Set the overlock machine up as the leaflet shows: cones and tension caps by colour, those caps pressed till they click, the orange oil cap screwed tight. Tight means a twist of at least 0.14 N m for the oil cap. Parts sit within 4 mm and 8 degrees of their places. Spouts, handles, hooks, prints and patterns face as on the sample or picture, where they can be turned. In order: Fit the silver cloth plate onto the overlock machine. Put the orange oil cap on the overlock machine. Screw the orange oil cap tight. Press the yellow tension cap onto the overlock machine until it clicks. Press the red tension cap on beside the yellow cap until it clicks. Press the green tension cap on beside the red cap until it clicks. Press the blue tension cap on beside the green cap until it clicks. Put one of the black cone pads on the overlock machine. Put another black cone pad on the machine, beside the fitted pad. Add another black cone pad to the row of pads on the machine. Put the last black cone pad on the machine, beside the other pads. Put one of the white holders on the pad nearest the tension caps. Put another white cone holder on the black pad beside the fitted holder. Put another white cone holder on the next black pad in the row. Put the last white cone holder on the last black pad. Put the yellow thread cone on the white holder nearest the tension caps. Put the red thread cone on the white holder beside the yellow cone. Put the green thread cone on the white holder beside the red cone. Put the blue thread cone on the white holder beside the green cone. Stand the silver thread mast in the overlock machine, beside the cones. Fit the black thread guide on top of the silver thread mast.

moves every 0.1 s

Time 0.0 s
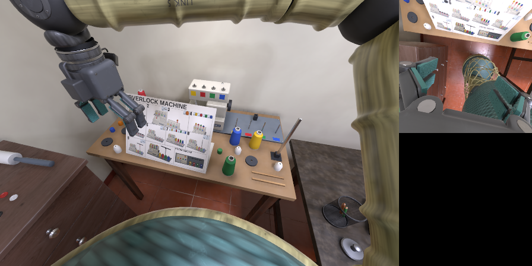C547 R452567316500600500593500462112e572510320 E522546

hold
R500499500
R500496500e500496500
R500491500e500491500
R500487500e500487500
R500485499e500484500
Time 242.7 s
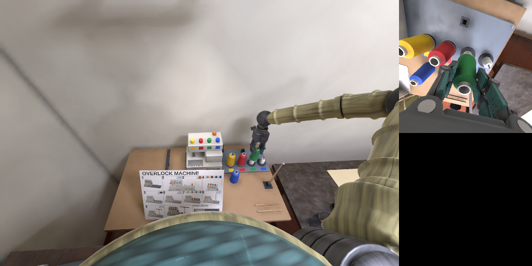C547 R593696393501598479600500505042e649562333 E487546

R500513501
R499510499
R499507499
R499505500
R499507500
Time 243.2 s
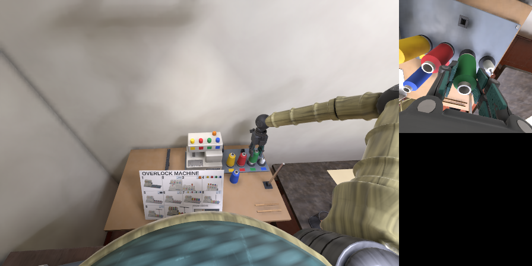C547 R593702393501598479600500506042e647564335 E487546

R500513499
R500516500
R499513500
R499509499500500500512
hold
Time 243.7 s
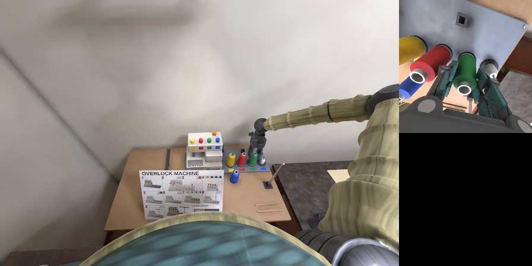C547 R593709393501598479600500505043e645567338 E487546

hold
R499500500
hold
hold
hold
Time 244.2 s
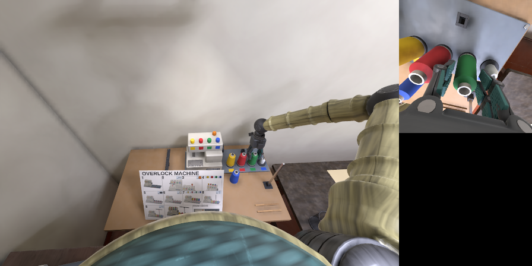C547 R593709393501598479600500505054e645568338 E487546

R500488499
R500477499
R498468498501500500500
R493465494502500500507
R482472484503500500500
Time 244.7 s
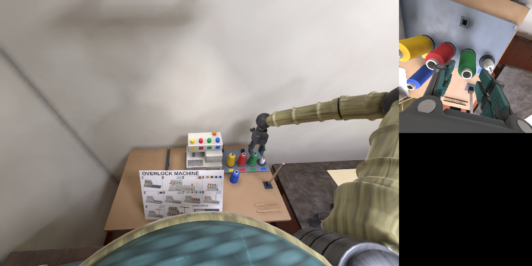C547 R592697392501598481600500505058e650562332 E487546

R471484473504500500511
R463491467506500500500
R460495465506500500500
R460501464506500501500e497498503
R460507464506500501500e492502509
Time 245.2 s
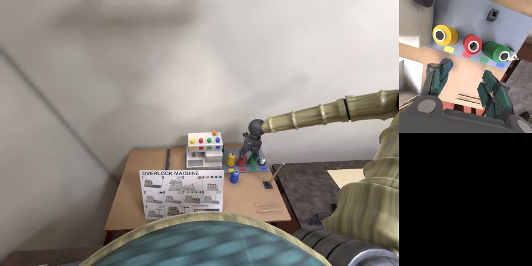C547 R573692375501600492600500505068e651558330 E487546

R463510466506500501500e488503513
R467510471505500501500e486504515
R477511480503500501500e488507513
R487512488e491509510
R495510494
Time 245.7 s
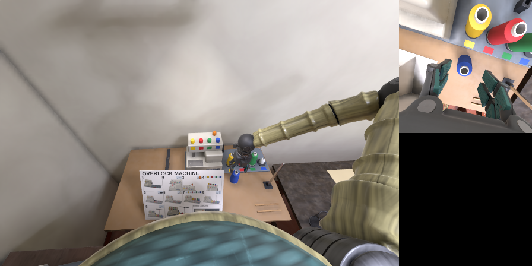C547 R558698361500600500600500505068e645560337 E487546

R499505499
hold
R499500500501500500500
hold
hold
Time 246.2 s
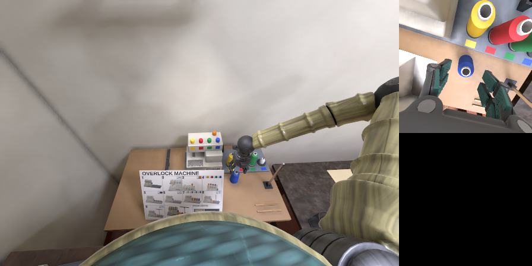C547 R558700361500600500600500505068e644561338 E487546

hold
hold
R500507500
R500515500
R500522500
R500525500
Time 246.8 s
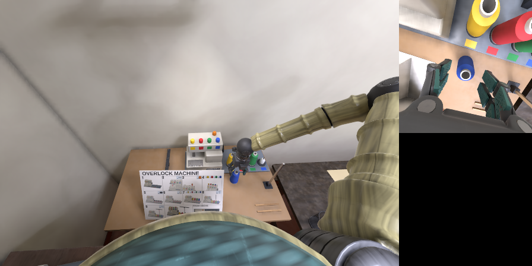C547 R558706361500600500600500505068e642564341 E487546

R500524500500500500500
R500520499e494513507
R499512499e497508504
R499505499e500503501
Re500502500
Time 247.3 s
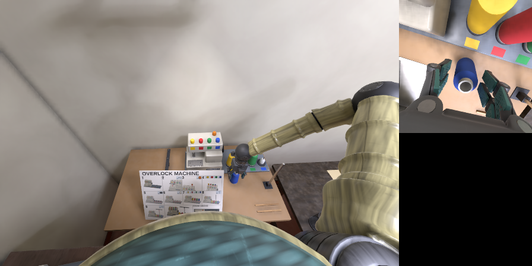C547 R558715361500600500600500505068e638569344 E487546

hold
R500499500
R500499500500500500464
hold
hold
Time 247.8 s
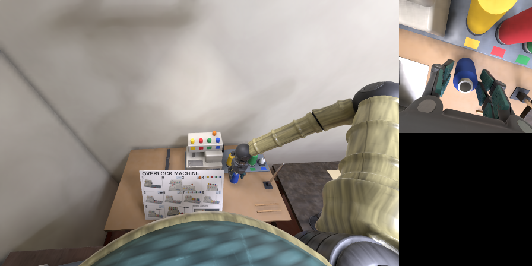C547 R558715361500600500600500505048e638569344 E487546

hold
R500499500
R500490500
R501479501
R508468504e517483482
